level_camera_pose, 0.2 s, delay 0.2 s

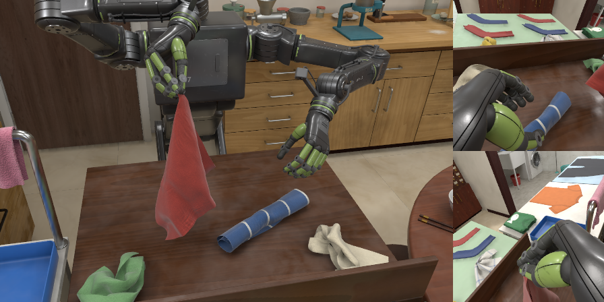R -88 322 717, 34 66 -67, -88 -3 -48, 0, tips 15 43 124, 22 50 126, 4 48 125, -13 47 122, -27 49 110. L 147 542 794, -65 74 -14, -20 1 98, 44, tips 15 -17 124, 21 -76 125, 4 -76 125, -13 -77 122, -28 -79 109. Base. Camera 1496, 1 54 84, 100 -1 0
R478581429534566433412497452000t500500500i500500500m500500500r500500500l500500500 L537635449435574486480501598044t500500500i500500500m500500500r500500500l500500500 B500500500

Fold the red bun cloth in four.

R478580429535563431407514466000t501509497i499492497m500498499l500501500 L537635449435575486480501598044i500501500
